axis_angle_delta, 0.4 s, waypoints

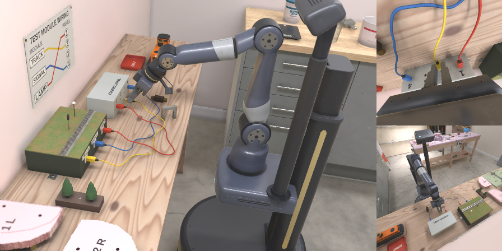R 532 42 51, 57 -1 -82, 1 100 0, 12. Base. Camera 225 1281 771, 6 -84 -54, -99 -13 10

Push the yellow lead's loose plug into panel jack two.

position: 1.6 0.0 0.1; rotation: -0.29 -0.96 0.01 0.1; gripper: 0.0
base: 0.0 0.0 0.0
